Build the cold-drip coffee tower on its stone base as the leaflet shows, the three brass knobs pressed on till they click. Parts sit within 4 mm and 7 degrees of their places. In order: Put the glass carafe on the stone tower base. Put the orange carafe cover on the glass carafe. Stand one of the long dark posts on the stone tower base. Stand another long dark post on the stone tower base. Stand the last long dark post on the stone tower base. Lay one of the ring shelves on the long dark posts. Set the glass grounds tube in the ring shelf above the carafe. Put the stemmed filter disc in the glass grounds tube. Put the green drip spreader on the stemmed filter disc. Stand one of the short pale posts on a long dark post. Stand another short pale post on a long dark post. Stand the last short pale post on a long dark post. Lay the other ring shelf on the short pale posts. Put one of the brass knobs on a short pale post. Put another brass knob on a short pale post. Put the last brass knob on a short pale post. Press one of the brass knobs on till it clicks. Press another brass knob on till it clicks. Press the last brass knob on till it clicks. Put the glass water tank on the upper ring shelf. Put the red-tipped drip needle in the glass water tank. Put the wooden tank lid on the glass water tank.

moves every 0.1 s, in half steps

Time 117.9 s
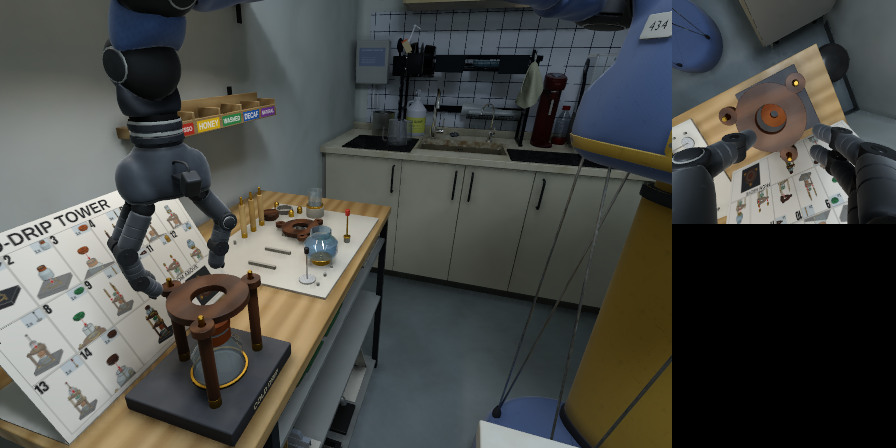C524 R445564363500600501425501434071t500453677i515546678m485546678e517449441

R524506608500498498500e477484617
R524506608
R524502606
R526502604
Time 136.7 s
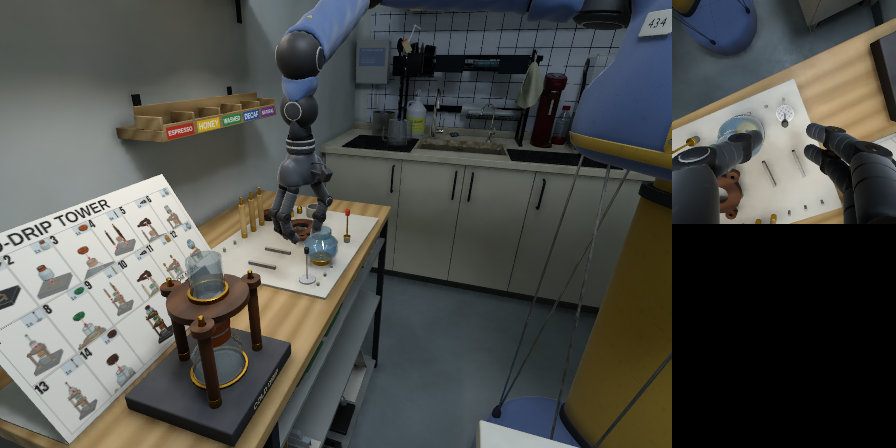C524 R481585439500600500427501431055t500461676i515538678m485538678e521449525

Rt500501500i500499500m500499500
R502500496t500505500i500495500m500494500
R502504496
R502506498t500505500i500495500m500494500
R502506500t500505500i500495500m500494500
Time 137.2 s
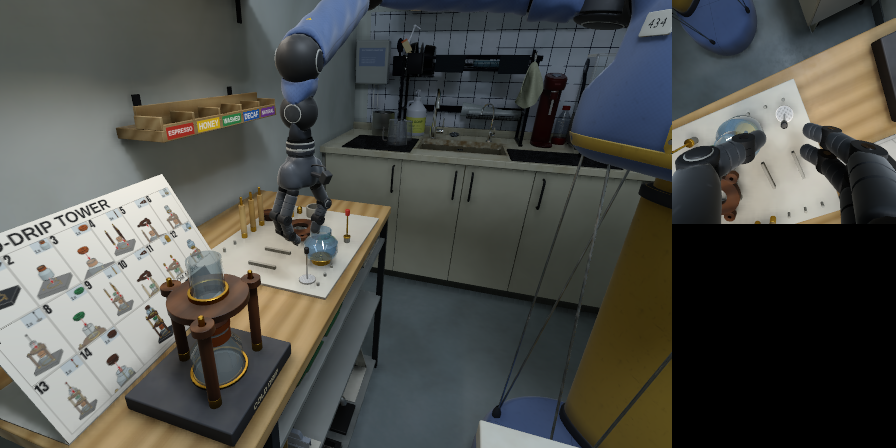C524 R481587439500600500427501431044t500466676i515533678m485532678e521450525

R502506498t500505500i500495500m500494500
R502506498t500505500i500495500m500494500
R502508498t500505500i500495500m500494500
R504512498t500505500i500495500m500494500
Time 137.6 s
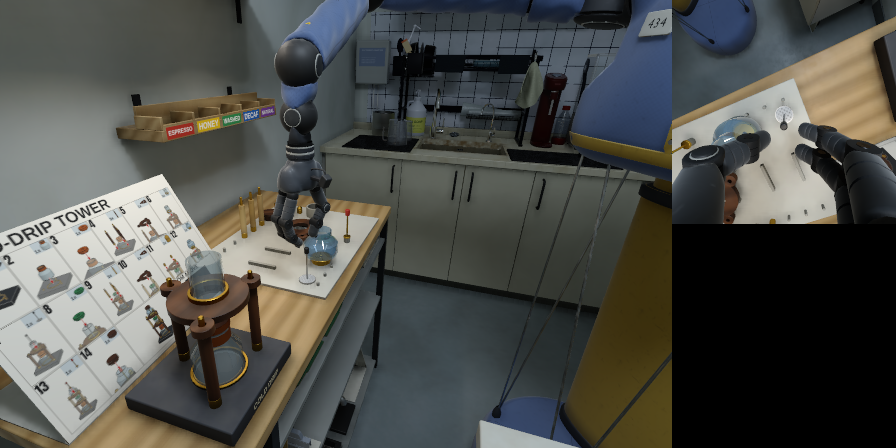C524 R481588439500600500427501431033t500471676i515528678m485526678e520451525

R504522498t500505500i500495500m500494500
R502530498t500505500i500495500m500494500
R502532498t500505500i500495500m500494500
R502526498t500505500i500495500m500494500
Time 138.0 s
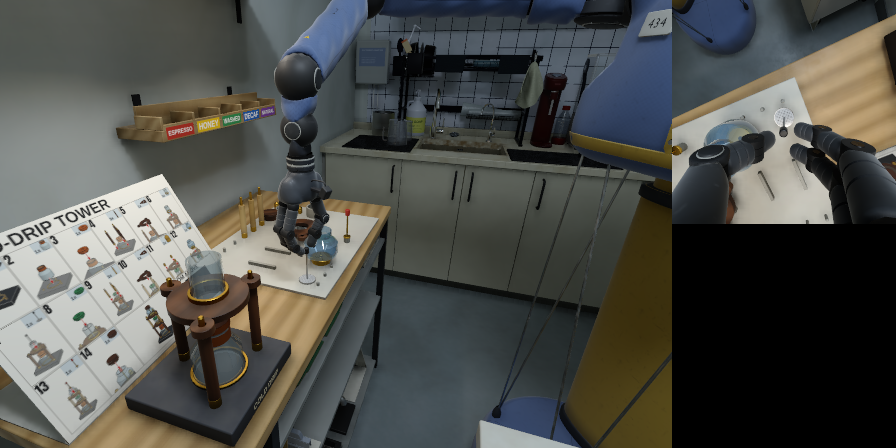C524 R481594438501600501427501431021t500477676i515522678m485519678e520455523

R502514498t500505500i500495500m500494500
Rt500505500i500495500m500494500
Rt500505500i500495500m500494500
R504496500t500505500i500495500m500494500
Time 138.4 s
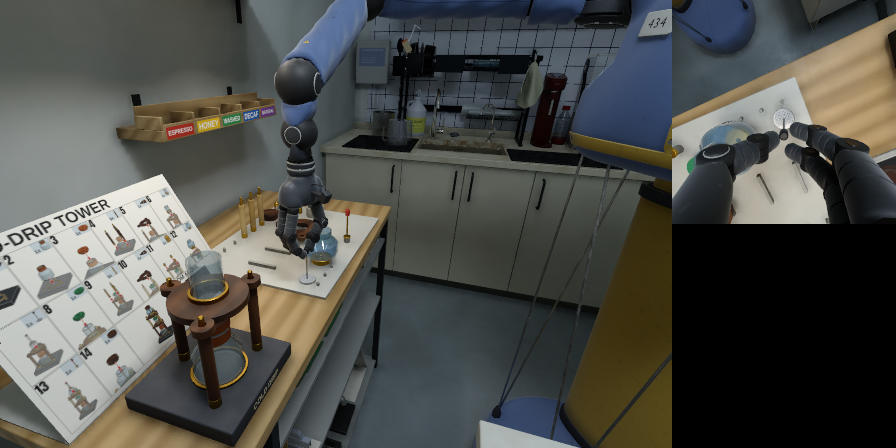C524 R481597438500600500427501431007t500484676i515516678m485511679e519457523

Rt500505500i500495500m500494500
Rt500505500i500495500
Rt500501499i500498499m500498499
Rt500503498i500496498m500498498
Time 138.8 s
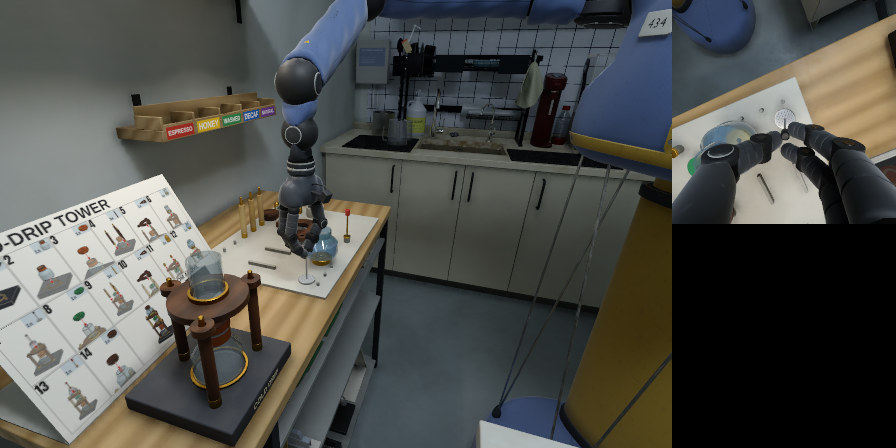C524 R481597439500600500427501431001t500486677i515514679m485506678e520457523

R502498498m500498498
Rt500505498i500495498m500497499
hold
hold
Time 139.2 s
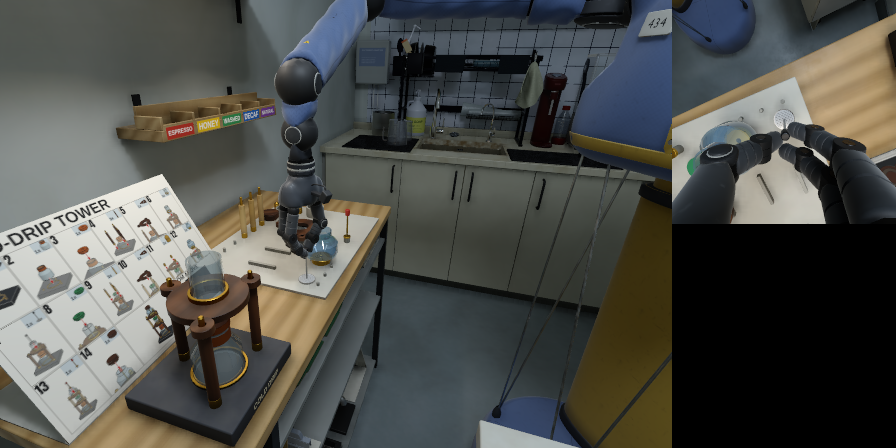C524 R481597438500600500427501431000t500487676i515513678m485504677e520457523

R502494498
R502480498e500486500
R502464498
R500446494
